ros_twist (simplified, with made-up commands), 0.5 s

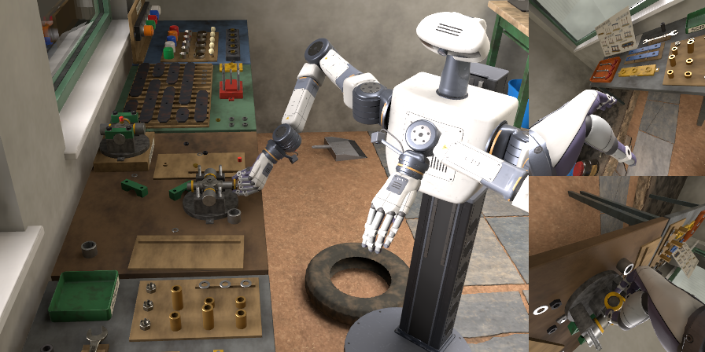R 296 -546 74, 42 -80 -43, 62 60 -50, 20, tips 15 22 124, 15 69 125, 7 45 63, -10 42 56, -22 42 51. L 476 73 302, 0 0 -100, -100 0 0, 96, tips 15 12 123, 21 -106 124, 4 -106 125, -13 -107 122, -28 -104 102. Base. Camera 1435 559 1085, -64 -56 -52, -66 75 1

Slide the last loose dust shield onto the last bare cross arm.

right_twist: {linear: {x: 0.007, y: -0.002, z: -0.001}, angular: {x: -0.01, y: -0.01, z: 0.00}}
right_gripper: {position: 0.005}
right_thumb: {thumb_x: 0.000, thumb_y: 0.000, thumb_z: 0.000}
right_index: {index_x: 0.000, index_y: 0.000, index_z: 0.000}
right_middle: {middle_x: 0.000, middle_y: 0.000, middle_z: 0.000}
right_ring: {ring_x: 0.000, ring_y: 0.000, ring_z: 0.000}
right_little: {little_x: 0.000, little_y: 0.000, little_z: 0.000}
left_twist: {linear: {x: 0.000, y: 0.000, z: 0.000}, angular: {x: 0.00, y: 0.00, z: 0.00}}
left_gripper: {position: 0.096}
left_thumb: {thumb_x: 0.000, thumb_y: 0.000, thumb_z: 0.000}
left_index: {index_x: 0.000, index_y: 0.000, index_z: 0.000}
left_middle: {middle_x: 0.000, middle_y: 0.000, middle_z: 0.000}
left_ring: {ring_x: 0.000, ring_y: 0.000, ring_z: 0.000}
left_little: {little_x: 0.000, little_y: 0.000, little_z: 0.000}
cmd_vel: {linear: {x: 0.000, y: 0.000}, angular: {z: 0.000}}
